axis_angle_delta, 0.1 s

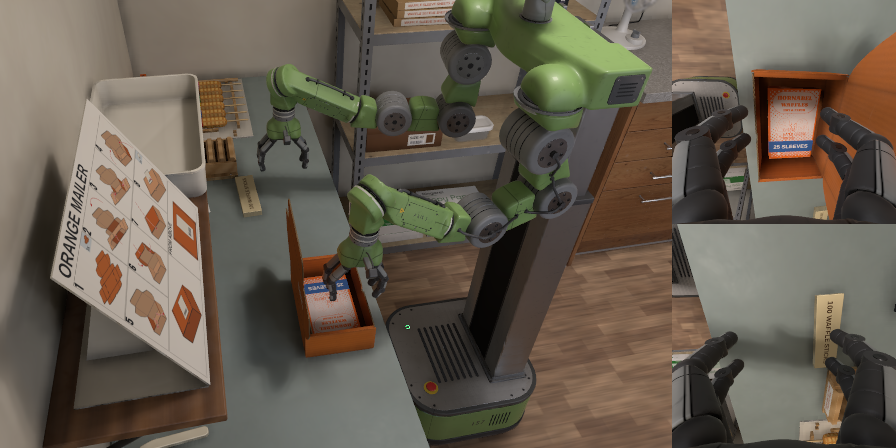R 554 -262 922, 5 1 -100, 100 1 5, 103, tips 19 -60 147, 18 60 146, -18 58 146, -18 -58 146. L 471 260 932, 10 1 -100, 99 1 10, 81, tips 18 48 147, 18 -48 146, -18 -48 146, -18 48 147. Base. Camera 718 1112 1889, -18 -73 -66, -98 21 3

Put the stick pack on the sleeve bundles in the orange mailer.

right position: 3.5 -1.2 -1.0; rotation: -0.27 0.56 0.79 1.0; gripper: 9.4; thumb: 0.0 0.5 0.0; index: 0.0 -0.6 0.0; middle: 0.0 -0.6 0.0; ring: 0.0 0.6 0.0
left position: 0.0 0.0 0.0; rotation: 0.13 0.98 -0.13 0.1; gripper: 8.0; thumb: 0.0 0.0 0.0; index: 0.0 0.0 0.0; ring: 0.0 0.0 0.0
base: 0.0 0.0 0.0
